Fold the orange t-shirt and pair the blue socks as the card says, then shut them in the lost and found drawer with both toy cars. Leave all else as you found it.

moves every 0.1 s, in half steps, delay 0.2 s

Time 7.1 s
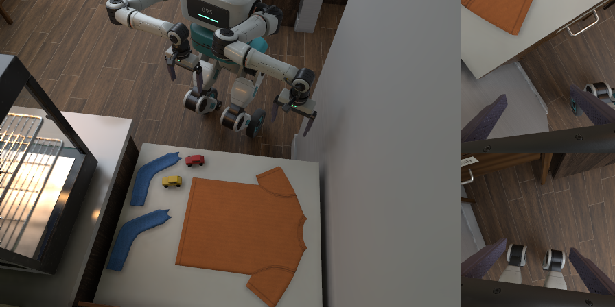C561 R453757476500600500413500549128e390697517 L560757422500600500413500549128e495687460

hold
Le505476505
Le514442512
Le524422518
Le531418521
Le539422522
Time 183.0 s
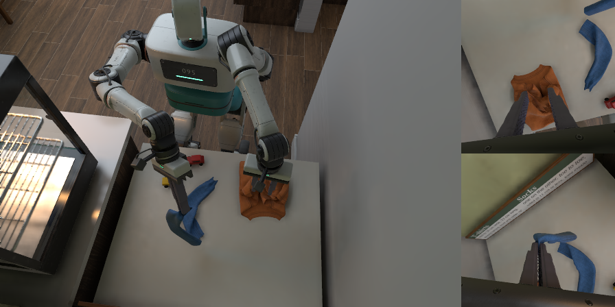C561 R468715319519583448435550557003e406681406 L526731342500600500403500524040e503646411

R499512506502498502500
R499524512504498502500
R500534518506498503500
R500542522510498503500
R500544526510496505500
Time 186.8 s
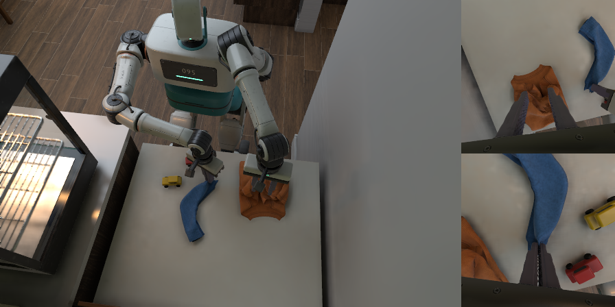C561 R481772370507600499419506558003e408704402 L526731342500600500403500524040e503646411

R506508503
R506508503
hold
hold
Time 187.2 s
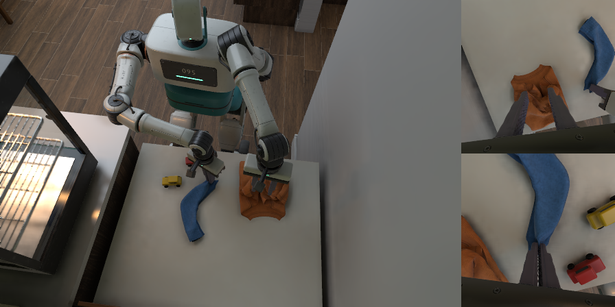C561 R482773370507600499419506558003e409704402 L526731342500600500403500524040e503646411

hold
R500500500500500500530
hold
hold
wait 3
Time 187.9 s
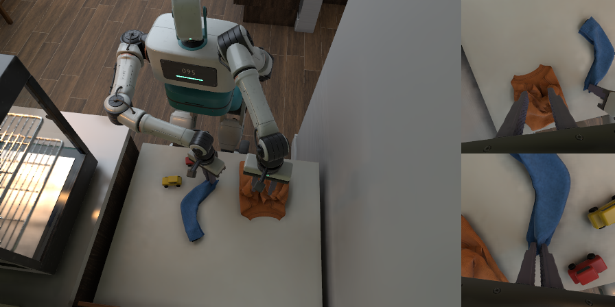C561 R483774370507600499419506558019e409705402 L526731342500600500403500524040e503646411

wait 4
R498488498500498500500
R498466496498494500500
R497452492496488502500
R495450489494484501500
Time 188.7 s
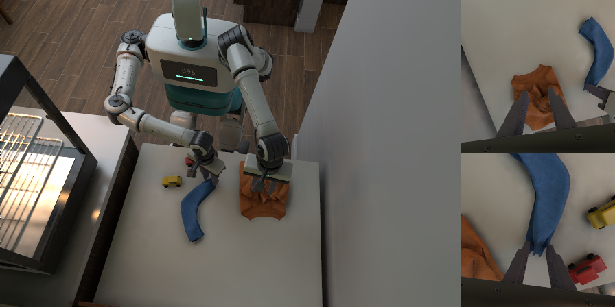C561 R483773370507600499419506558033e409704402 L526731342500600500403500524040e503646411

R493460483492480501506
R490470477490478501500
R487480471490476501511
R487482467490476501500
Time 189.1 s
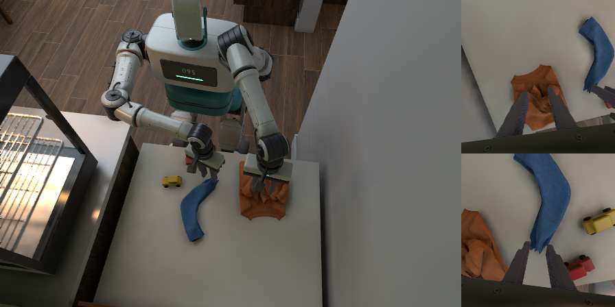C561 R482763368506600495412508547033e409699402 L526731342500600500403500524040e503646411

R487484463490476501516
R486488461490476499500
R484490458490476499505
R484492458488478501500
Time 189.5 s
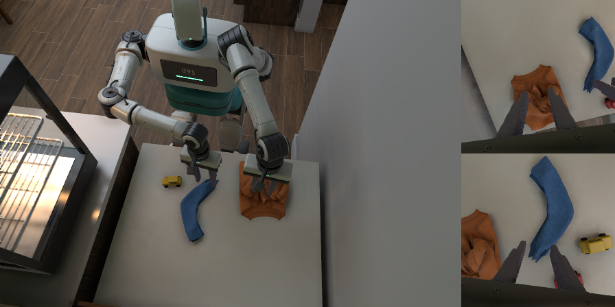C561 R478758360507599488404510528049e406696402 L526731342500600500403500524040e503646411

R486494459488478501504
R484496456490476501500
R484498456490476501506
R486500457488478501500
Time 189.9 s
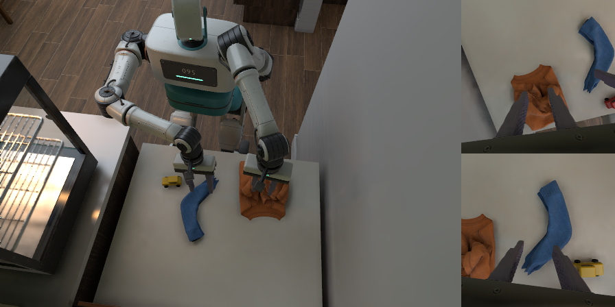C561 R475757351510598482401512512058e405696402 L526731342500600500403500524040e503646411

R484502454486478503505
R484506450486478503500
R485510448486480503506
R485512448486480503500
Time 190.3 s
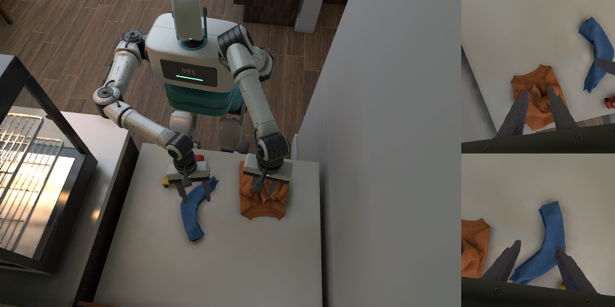C561 R471757340512596475401510491069e403698402 L526731342500600500403500524040e503646411

R486514451486478505505
R490518451486478505500
R494524455486480503505
R497528462486480503500
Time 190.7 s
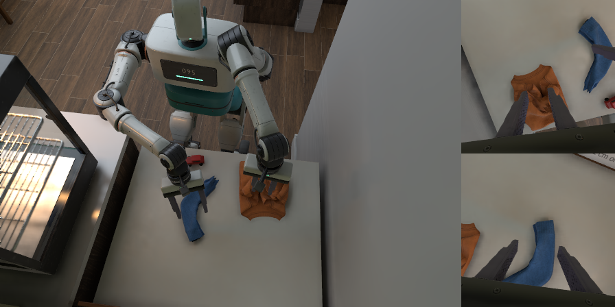C561 R468760329514593467404506474080e403701402 L526731342500600500403500524040e503646411

R499532470488484503500
R504534480492490501500
R505528490496494502500
R502512496498498500500
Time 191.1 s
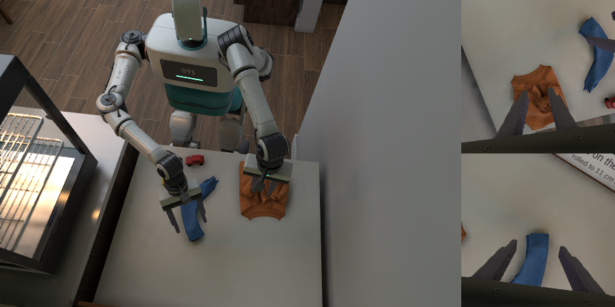C561 R468765322517591462408501462085e404704402 L526731342500600500403500524040e503646411

R500502498
hold
hold
R500506500
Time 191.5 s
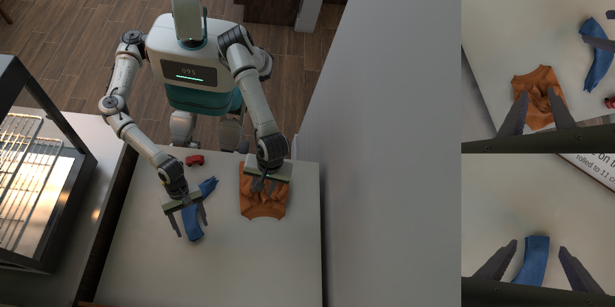C561 R468769321518590460409500459085e404706402 L526731342500600500403500524040e503646411

R502512500500500500496
R504516498
R504520496500500502494
R504522496
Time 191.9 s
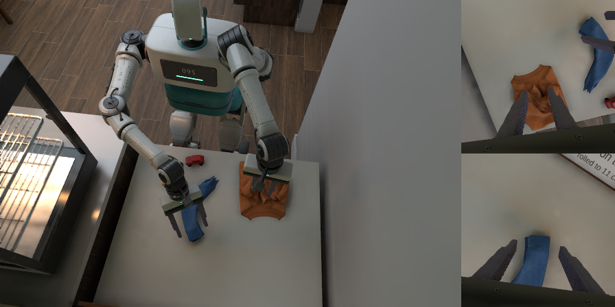C561 R469770320518590460409500459083e404707402 L526731342500600500403500524040e503646411

R506520499
R504516498
R502512498
hold
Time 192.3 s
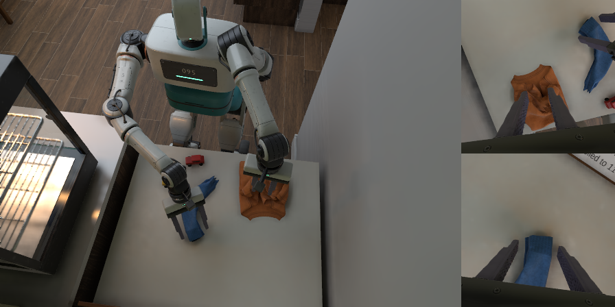C561 R470775320517590460409500459079e407709402 L526731342500600500403500524040e503646411

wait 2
R500500500
R500502500
hold
R500502498
hold
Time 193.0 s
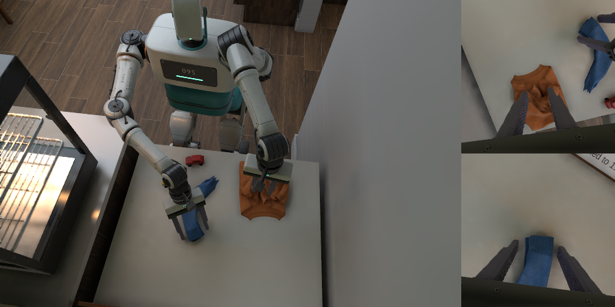C561 R470776320517590460409500459079e407710402 L526731342500600500403500524040e503646411

R502502500
R502502500498500500492
hold
R500500500500500500500
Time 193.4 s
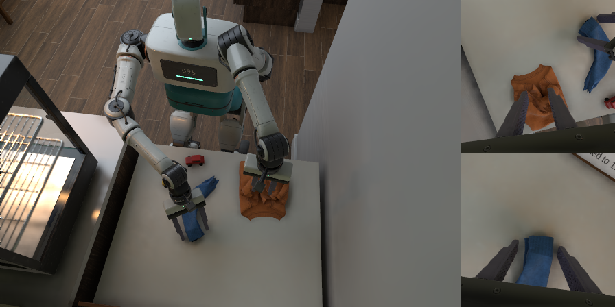C561 R470777319517590460409500459079e407710402 L526731342500600500403500524040e503646411

hold
hold
hold
R500502498500500500493
